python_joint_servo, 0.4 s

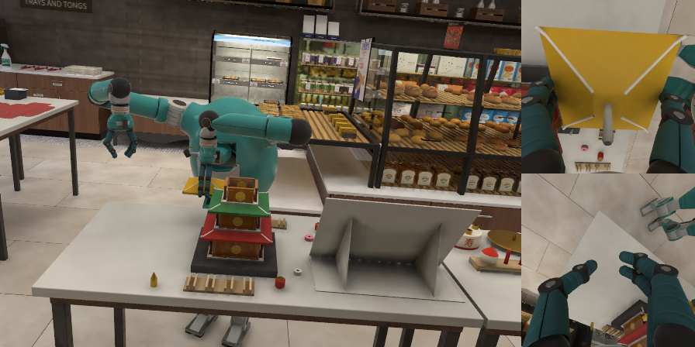R joints 111 76 -62 106 107 -103 -90, 473 -232 213, 0 0 -100, -85 53 0, 31, tips 0 -24 145, 12 23 146, -12 24 146. L joints 116 58 -74 115 -78 90 -78, 427 88 136, 0 0 -100, -94 -33 0, 126, tips 0 80 143, 12 -79 144, -12 -79 144. Torso joints 411. Base. Camera 1713 694 678, -90 -29 -32, -33 94 8
right.servo_j([1.940, 1.326, -1.083, 1.843, 1.859, -1.799, -1.572])
right.gripper.move(0.031)
right.move_thumb(0.000, -0.024, 0.145)
right.move_index(0.012, 0.023, 0.146)
right.move_middle(-0.012, 0.024, 0.146)
left.servo_j([2.017, 1.013, -1.284, 2.003, -1.356, 1.570, -1.361])
left.gripper.move(0.126)
left.move_thumb(0.000, 0.080, 0.143)
left.move_index(0.012, -0.079, 0.144)
left.move_middle(-0.012, -0.079, 0.144)
torso.move(0.411)
base.move(0.000, 0.000, 0.000)

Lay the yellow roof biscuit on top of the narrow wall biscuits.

right.servo_j([1.942, 1.326, -1.082, 1.842, 1.860, -1.799, -1.572])
right.move_thumb(0.000, -0.025, 0.145)
right.move_index(0.012, 0.024, 0.146)
left.servo_j([2.159, 1.095, -1.209, 1.773, -1.204, 1.777, -1.586])
left.move_thumb(0.000, 0.062, 0.148)
left.move_index(0.012, -0.066, 0.148)
left.move_middle(-0.012, -0.063, 0.149)
